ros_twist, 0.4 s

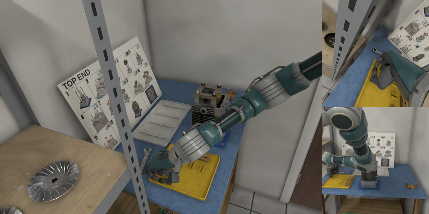R 579 82 803, 5 0 -100, 100 3 5, 2, tips 18 34 106, 19 58 107, 6 43 71, -10 40 62, -21 39 56. Base. Camera 307 493 1443, 41 -72 -57, -90 -43 -10

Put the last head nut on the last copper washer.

twist: {linear: {x: -0.002, y: -0.012, z: 0.046}, angular: {x: 0.00, y: 0.00, z: 0.26}}
gripper: {position: 0.000}
thumb: {thumb_x: 0.000, thumb_y: 0.000, thumb_z: 0.000}
index: {index_x: 0.000, index_y: 0.000, index_z: 0.000}
middle: {middle_x: 0.000, middle_y: 0.000, middle_z: -0.007}
ring: {ring_x: 0.000, ring_y: 0.002, ring_z: -0.004}
little: {little_x: -0.001, little_y: 0.003, little_z: -0.003}
cmd_vel: {linear: {x: 0.000, y: 0.000}, angular: {z: 0.000}}
